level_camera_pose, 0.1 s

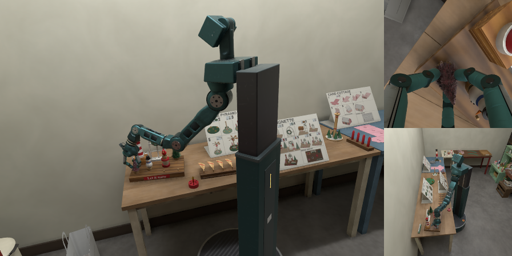R -423 691 1249, 1 99 16, 92 -7 38, 27, tips 0 -23 153, 18 10 152, -18 11 152. Base. Camera 783, -4 36 93, 100 10 0
R394673562501599516592493538027t500500500i500500500m500500500 B500500500

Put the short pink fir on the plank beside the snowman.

R394673562501599516592493537030t500498500i501501500m499501500
